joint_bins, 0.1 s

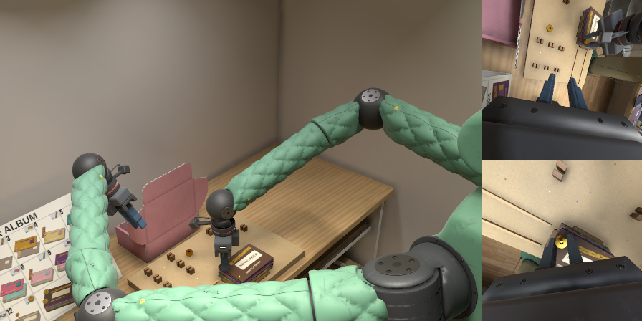R joints 97 -4 -115 85 -80 65 26, 689 283 900, 0 0 -100, 86 -51 0, 21. L joints 72 59 -66 79 -70 103 -46, 809 487 1049, -28 -45 -85, -86 -27 42, 26. Torso joints 715. Camera -368 818 1942, 75 -42 -51, -50 -87 -2

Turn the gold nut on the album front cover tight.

130 127 126 128 130 126 170 0 128 128 128 128 128 128 128 59 128
